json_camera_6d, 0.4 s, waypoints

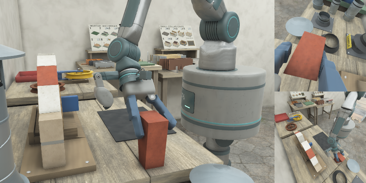R 12 105 629, 21 89 -42, -94 7 -32, 78. Base. Camera 346, 0 -97 -23
{"arm": {"position": [0.012, 0.105, 0.629], "rotation": [0.258, -0.460, -0.850, -0.943, 0.070, -0.324], "gripper": 0.078}, "base": [0.000, 0.000, 0.000]}

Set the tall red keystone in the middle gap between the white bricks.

{"arm": {"position": [0.012, 0.105, 0.629], "rotation": [0.254, -0.456, -0.853, -0.943, 0.078, -0.323], "gripper": 0.046}, "base": [0.000, 0.000, 0.000]}
